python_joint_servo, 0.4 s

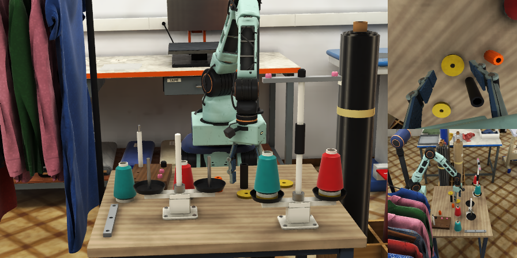R joints -27 27 -23 117 17 39 22, 451 53 55, 0 0 -100, -50 -87 0, 79. Torso joints 229. Base. Camera 2078 -131 656, -97 2 -26, 2 100 -2
arm.servo_j([-0.470, 0.480, -0.409, 2.047, 0.297, 0.672, 0.386])
arm.gripper.move(0.079)
torso.move(0.229)
base.move(0.000, 0.000, 0.000)

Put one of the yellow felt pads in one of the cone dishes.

arm.servo_j([-0.454, 0.503, -0.394, 2.051, 0.314, 0.646, 0.368])
